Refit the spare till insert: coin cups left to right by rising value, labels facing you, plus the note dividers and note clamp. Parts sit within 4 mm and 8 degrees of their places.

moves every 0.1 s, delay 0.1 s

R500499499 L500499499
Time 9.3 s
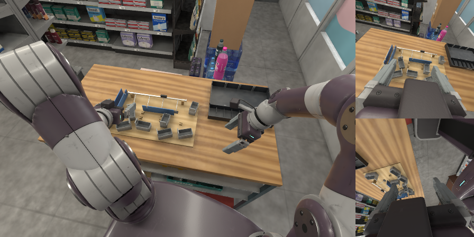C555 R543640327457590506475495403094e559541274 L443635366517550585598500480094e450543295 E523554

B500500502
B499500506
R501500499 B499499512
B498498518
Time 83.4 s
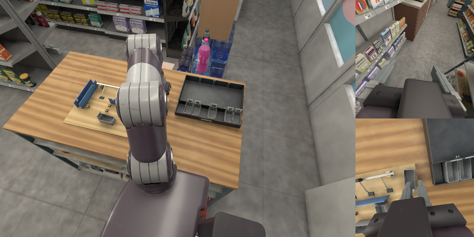C559 R478686402510595528596498472018e477575345 L371635160413550505506501600094e440543176 E425558

R444499495501500501500e468503495 Le500500501
R444499493e468504494
R445500491501500500500e468505493
R446500489
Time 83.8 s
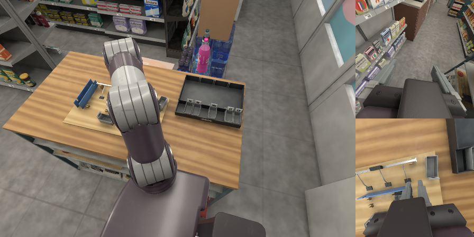C559 R454686400510595529596498471018e463577342 L372635160413550505506501600094e440543176 E425558

R446499488501500501500
R447500485
R447500484501500501500
R447500483501500500500
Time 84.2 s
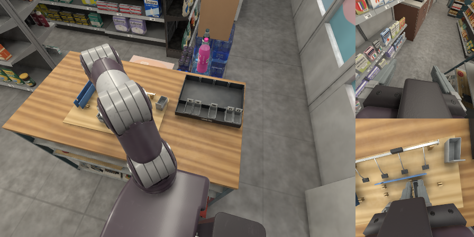C559 R431686395510595531596499471018e450579338 L372635160413550505506501600094e441543176 E425558

R448499483
R448499482
R449501481501500501500
R451505481501501501500
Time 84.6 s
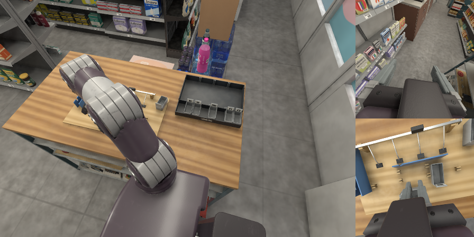C559 R408686388511594532596499471018e438584333 L372635160413550505506501600094e441543176 E425558

R457510482
R471515488
R487516495
R497510499
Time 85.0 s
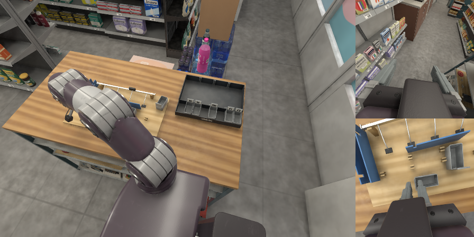C559 R392691382511594532595499470018e428592329 L372635160413550505506500600094e441543177 E425558

hold
hold
hold
hold
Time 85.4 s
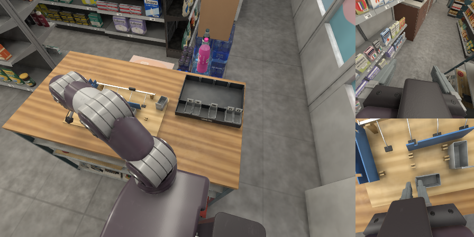C559 R391693382511594532595500470018e426594329 L372635160413550505506501600094e441543176 E425558

hold
R502499500
R504499500
hold
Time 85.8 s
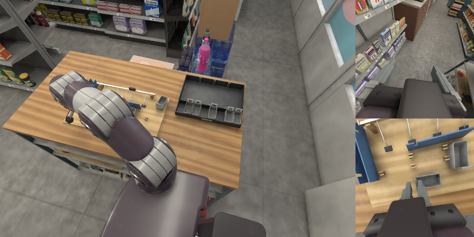C559 R392693382511594532595500470018e427594329 L372635160413550505506501600094e441543176 E425558

R501499499
hold
hold
R501503499501500500500
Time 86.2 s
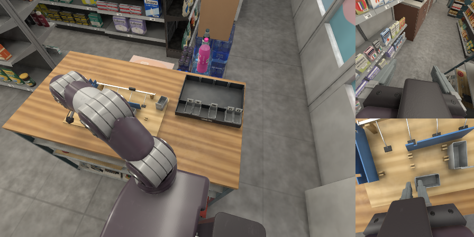C559 R392693382511594532595500470018e427594329 L372635160413550505506501600094e441543177 E425558

R501507497
R501510497
R501511498
R501510499
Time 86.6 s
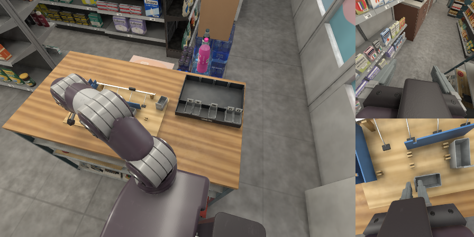C559 R392696381511594533595500470018e426596329 L372635160413550505506500600094e441543177 E425558

R501507499
R501505499
hold
R501500500
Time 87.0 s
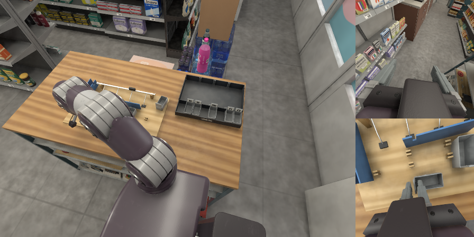C559 R392700381511594533595500470018e426599329 L372635160413550505506501600094e441543176 E425558

R501499500500500500482
hold
R501499499
hold
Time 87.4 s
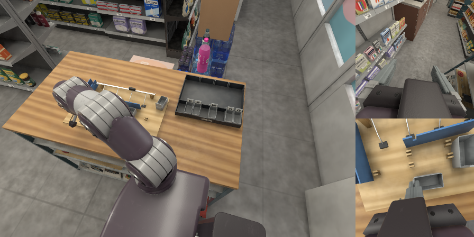C559 R392700381511594533595500470003e426599329 L372635160413550505506501600094e441543176 E425558

R501498499
R501490500
R501478500
R501462500
R505451500500501500500
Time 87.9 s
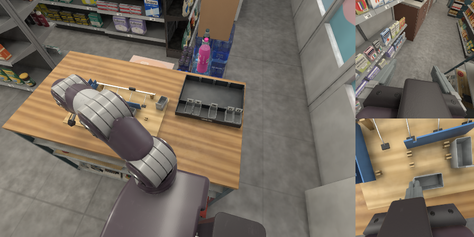C559 R392696381511594533595500470003e427596329 L372635160413550505506501600094e441543176 E425558

R521456501500505500500
R539469502500509500500
R552483504500512499500
R557493504499515499500
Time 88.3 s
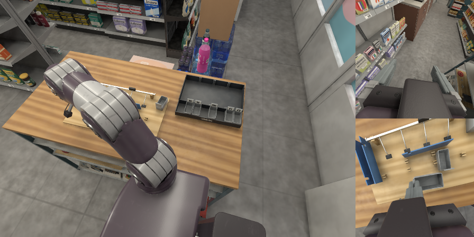C559 R400679381512594533593501464003e433580327 L372635160413550505506500600094e441543177 E425558

R559499504499516499500
R559500504500516499500
R559499504500515499500
R559498504500515499500
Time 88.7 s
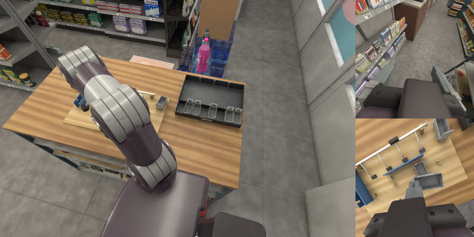C559 R424677383519594529583500445003e444574329 L372635160413550505506501600094e441543176 E425558

R559499504500515500500
R559499504500515500500
R559499504500516499500
R558499503500516499500
